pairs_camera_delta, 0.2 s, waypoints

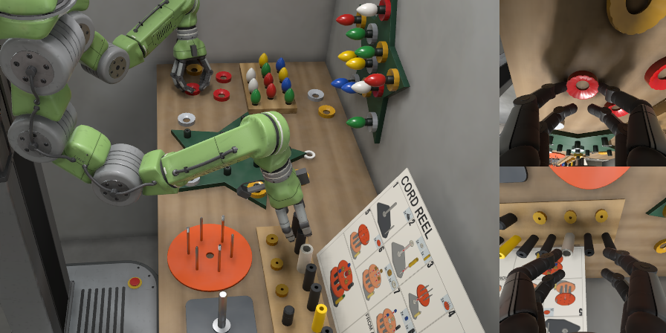R 97 113 1232, 28 68 68, -12 -68 73, 61, tips 18 -38 147, 18 38 147, -18 38 147, -18 -37 146. L -167 -238 1756, 9 91 41, 90 -24 35, 43, tips 18 29 146, 18 -30 146, -18 -16 143, -18 16 143. Base. Camera 1879, 6 -74 -67

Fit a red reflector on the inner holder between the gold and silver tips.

R: position x=+0 y=+0 z=+0 grip=+1 thumb thumb_x=+0 thumb_y=+0 thumb_z=+0 index index_x=+0 index_y=+0 index_z=+0 middle middle_x=+0 middle_y=+0 middle_z=+0 ring ring_x=+0 ring_y=+0 ring_z=+0 | L: position x=+6 y=-6 z=-11 grip=-15 thumb thumb_x=+0 thumb_y=-13 thumb_z=-3 index index_x=+0 index_y=+19 index_z=-4 middle middle_x=+0 middle_y=+4 middle_z=+0 ring ring_x=+0 ring_y=-4 ring_z=+0 | base forward=+0 left=+0 turn_left=+0.0
